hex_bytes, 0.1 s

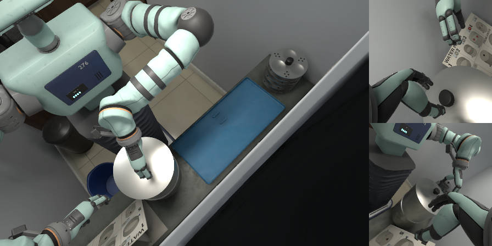R -297 609 -22, 0 100 0, 60 0 80, 56, tips 12 5 105, 18 74 105, 3 74 105. L -173 621 108, 0 100 0, -40 0 92, 50, tips 12 -8 105, 18 -71 105, 3 -71 105. Base. Camera 989, -7 93 36, 100 7 0

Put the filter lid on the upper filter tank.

8008008008008008004CE80080080080080080080080080081E81A7FF800800800625800800800800800800800800800800800800
